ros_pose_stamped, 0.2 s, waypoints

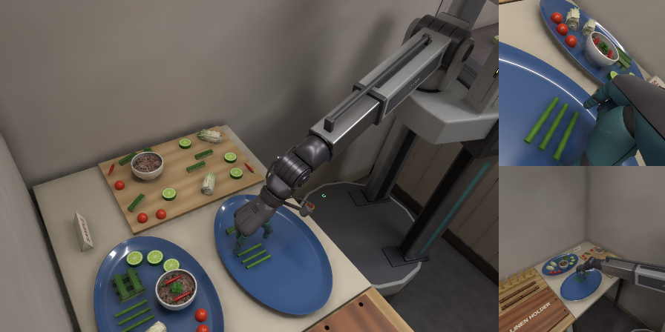R 693 353 41, -3 -1 -100, 95 31 -3, 50, tips 15 0 122, 15 95 121, 7 34 82, -8 29 72, -18 30 64. Base. Camera 922 887 879, -25 -67 -70, -96 26 9
pose: {position: {x: 0.6930, y: 0.3533, z: 0.0406}, orientation: {x: -0.587, y: -0.810, z: 0.012, w: 0.011}}
gripper: {position: 0.0497}
thumb: {thumb_x: 0.0148, thumb_y: 0.0000, thumb_z: 0.1223}
index: {index_x: 0.0152, index_y: 0.0952, index_z: 0.1210}
middle: {middle_x: 0.0067, middle_y: 0.0342, middle_z: 0.0817}
ring: {ring_x: -0.0085, ring_y: 0.0293, ring_z: 0.0723}
little: {little_x: -0.0177, little_y: 0.0303, little_z: 0.0638}
base: {forward: 0.0000, left: 0.0000, turn_left: 0.000}

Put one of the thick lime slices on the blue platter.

pose: {position: {x: 0.6932, y: 0.3534, z: 0.0410}, orientation: {x: -0.587, y: -0.810, z: 0.012, w: 0.011}}
gripper: {position: 0.0517}
thumb: {thumb_x: 0.0148, thumb_y: -0.0011, thumb_z: 0.1223}
index: {index_x: 0.0153, index_y: 0.0952, index_z: 0.1204}
middle: {middle_x: 0.0067, middle_y: 0.0361, middle_z: 0.0860}
ring: {ring_x: -0.0085, ring_y: 0.0296, ring_z: 0.0759}
little: {little_x: -0.0178, little_y: 0.0324, little_z: 0.0696}
